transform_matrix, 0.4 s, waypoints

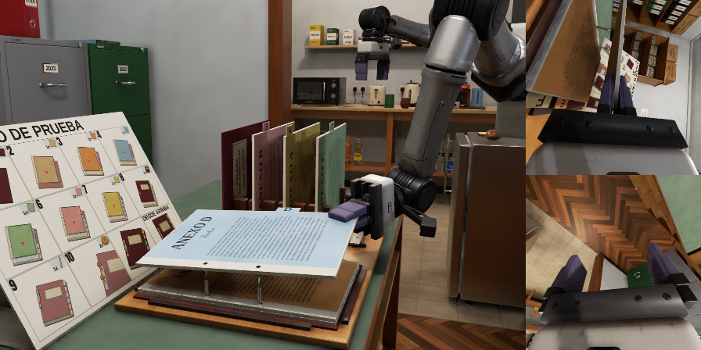R 508 101 330, 0 0 -100, 0 100 0, 94. L 18 798 106, 6 99 -14, -1 15 99, 5. Base. Camera -501 1403 340, 75 -63 -20, -65 -76 0
right matrix: -1.000 0.000 0.000 0.508 0.000 1.000 0.000 0.101 0.000 0.000 -1.000 0.330; gripper: 0.094
left matrix: -0.998 -0.009 0.058 0.018 0.056 0.145 0.988 0.798 -0.017 0.989 -0.144 0.106; gripper: 0.005
base: 0.000 0.000 0.000

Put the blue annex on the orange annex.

right matrix: -1.000 0.000 0.000 0.508 0.000 1.000 0.000 0.102 0.000 0.000 -1.000 0.330
left matrix: -0.998 -0.013 0.059 0.018 0.056 0.135 0.989 0.798 -0.021 0.991 -0.134 0.090; gripper: 0.000
